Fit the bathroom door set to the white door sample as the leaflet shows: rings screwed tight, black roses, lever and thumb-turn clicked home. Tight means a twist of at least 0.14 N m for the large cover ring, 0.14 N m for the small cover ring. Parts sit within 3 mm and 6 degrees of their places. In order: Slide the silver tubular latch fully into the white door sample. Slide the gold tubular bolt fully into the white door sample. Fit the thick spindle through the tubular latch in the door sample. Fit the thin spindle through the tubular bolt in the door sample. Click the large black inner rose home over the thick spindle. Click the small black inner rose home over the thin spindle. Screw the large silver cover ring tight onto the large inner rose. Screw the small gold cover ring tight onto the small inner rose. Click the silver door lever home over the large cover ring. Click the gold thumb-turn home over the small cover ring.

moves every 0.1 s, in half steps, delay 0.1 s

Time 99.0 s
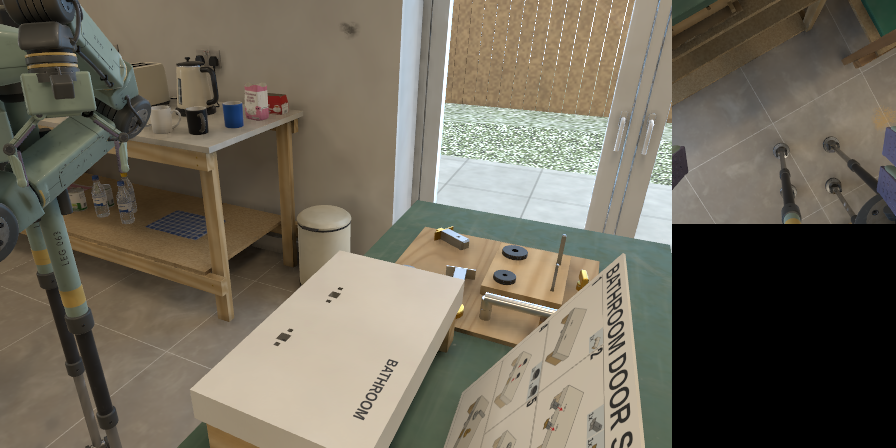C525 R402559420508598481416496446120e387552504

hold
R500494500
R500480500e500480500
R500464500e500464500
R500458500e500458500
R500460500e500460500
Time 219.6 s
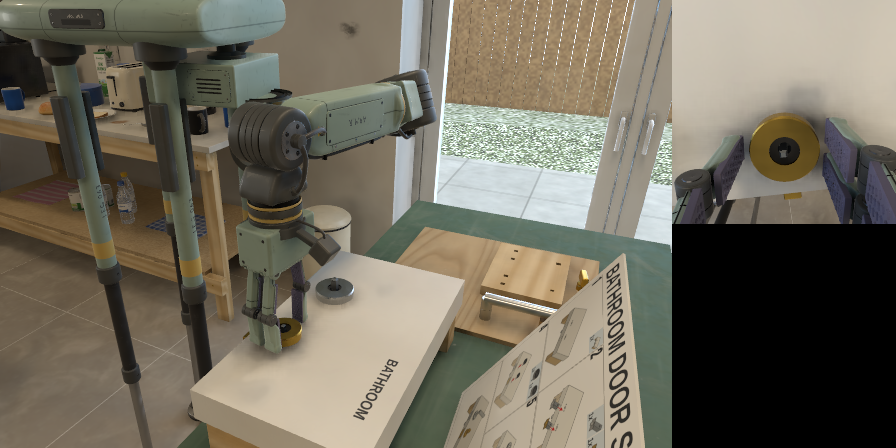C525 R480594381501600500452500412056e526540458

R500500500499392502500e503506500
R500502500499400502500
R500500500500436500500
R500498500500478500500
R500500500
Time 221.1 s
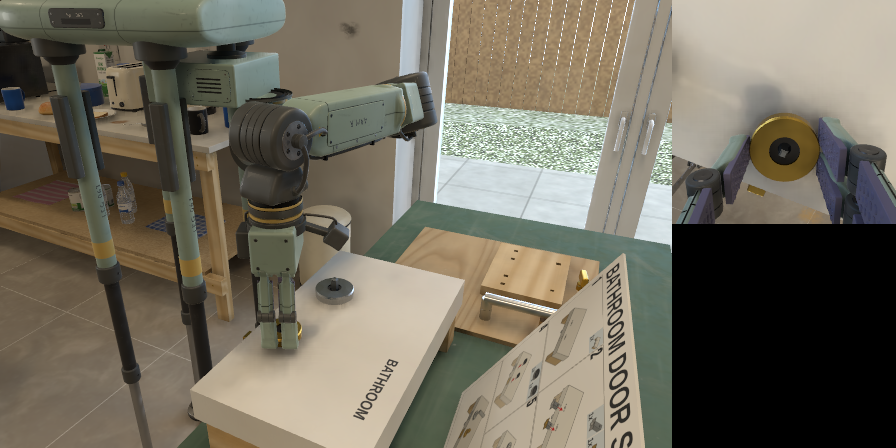C525 R480594381500600500485500401046e526541458

R500500500500610500500
R500500500500608500500
R500500500500610500500
R500500500500608500500
R500500500500610500500
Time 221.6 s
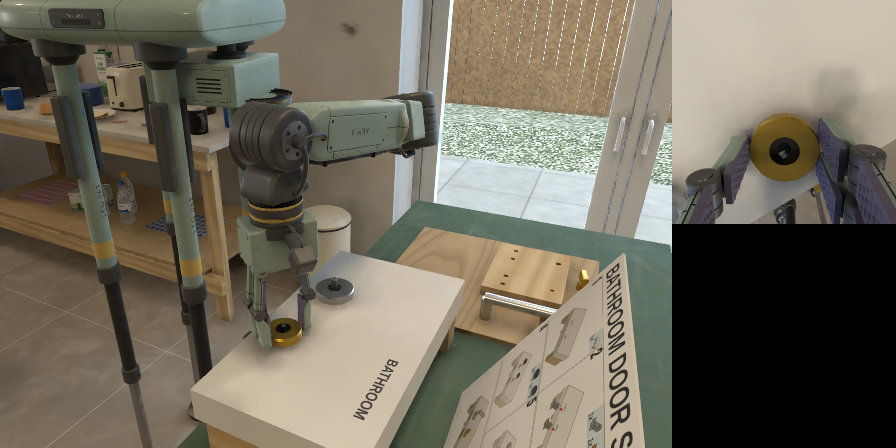C525 R480594381500600500408500462046e527548456

R500500500500608500500e500506497
R500500500500610500500e499492502
R500500500498610499500
R500500500498608499500
R500500500500608500500e500500500
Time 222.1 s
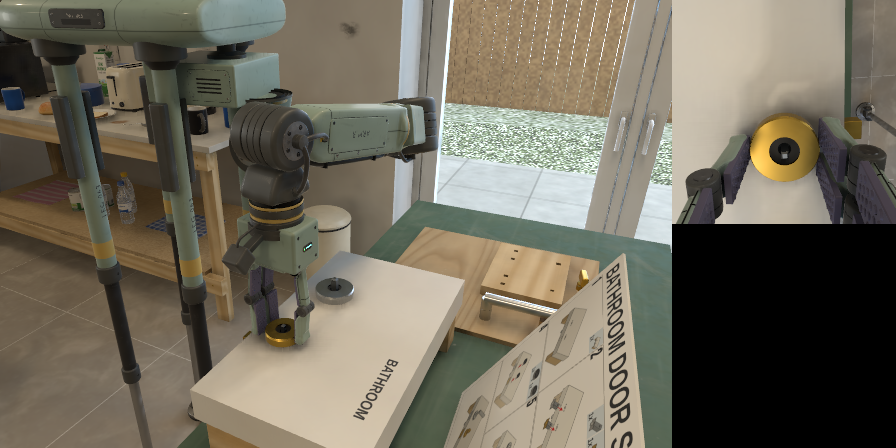C525 R480594381500600499421500561046e528550456

R500500500501608498500e497490500
R500500500501610498500
R500500500500610500500
R500500500500610500500e500494503
R500500500500608500500
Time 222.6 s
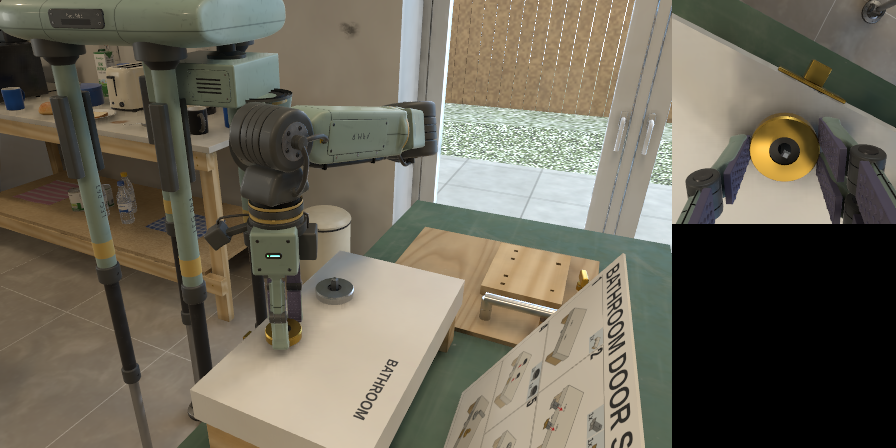C525 R480594381499600500521501598046e528550456

R500500500500610500500
R500498500500612500500e500502500
R500498500500610500500e500484507
R502498501500608500500
R502498501500610500500
